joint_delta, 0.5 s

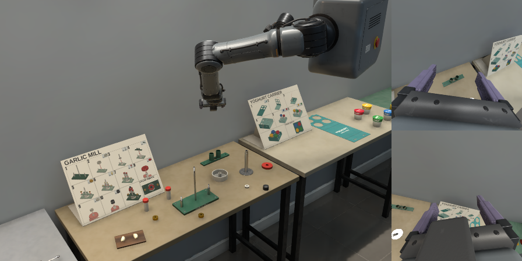R joints 20 48 -27 134 21 -100 3, 514 -338 1449, 70 -40 -58, -3 -84 54, 94. L joints 81 26 -129 85 10 -11 -88, 602 13 1201, 54 -63 -56, -76 -65 0, 94. Torso joints 786. Base. Camera -458 1469 1919, 57 -71 -43, -79 -61 -4

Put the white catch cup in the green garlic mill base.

R500499500500501501499500 L501500500500500501500500 B460399625
